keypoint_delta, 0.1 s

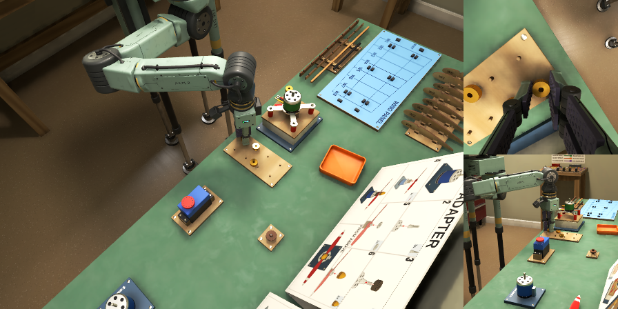R -22 758 533, 0 100 0, -19 0 98, 21. Camera 1648, -7 85 53, 100 8 0

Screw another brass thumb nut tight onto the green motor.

R500479500501499506499499494
